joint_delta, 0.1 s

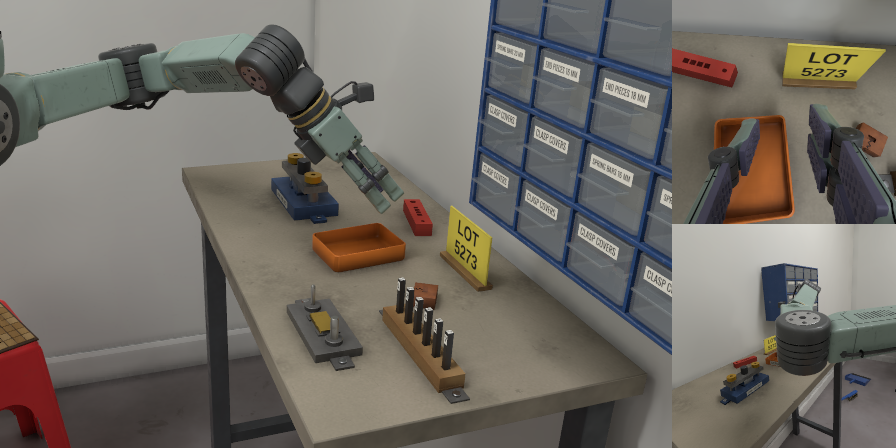R joints -35 87 77 125 120 84 -70, 716 -239 118, 58 -27 -77, -33 -94 8, 40. Torso joints 619. Base. Camera 22 -990 508, 58 71 -40, 78 -62 3

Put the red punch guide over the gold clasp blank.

R514498503467521529426503 B500500500
